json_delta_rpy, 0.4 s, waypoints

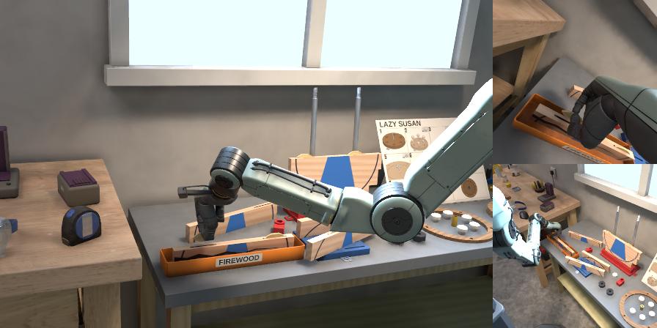R 656 301 75, 6 -3 -100, 91 -41 7, 0, tips 22 46 128, 25 64 131, 8 53 80, -13 49 71. Base. Camera -282 992 638, 72 -62 -31, -64 -77 6

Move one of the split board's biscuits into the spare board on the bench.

{"arm": {"position": {"x": 56.3, "y": -51.9, "z": 6.1}, "rotation": {"roll": 0.2, "pitch": -1.3, "yaw": 8.7}, "thumb": {"thumb_x": 0.9, "thumb_y": 5.3, "thumb_z": -2.4}, "index": {"index_x": 0.8, "index_y": -4.3, "index_z": -2.5}, "middle": {"middle_x": 0.0, "middle_y": 0.5, "middle_z": -2.9}, "ring": {"ring_x": 0.0, "ring_y": 1.1, "ring_z": -3.5}}, "base": {"forward": 0.1, "left": 0.0, "turn_left": 0.0}}
